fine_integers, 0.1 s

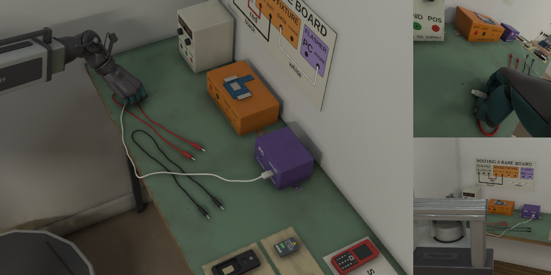R 607 -15 844, 18 11 -98, 26 -96 -6, 0, tips 18 34 103, 19 59 103, 6 36 87, -8 31 78, -19 32 70. Camera -9 -1044 1994, 44 50 -75, 74 -67 -1
60700,-1460,84412,-30167,-3901,-2976,0,1759,3355,10320,1895,5894,10271,628,3611,8692,-846,3140,7799,-1851,3177,7046

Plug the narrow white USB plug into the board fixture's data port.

60760,-1532,84190,-30185,-3834,-2978,0,1755,3551,10358,1893,5759,10270,628,3561,8492,-846,3085,7619,-1784,3186,6963
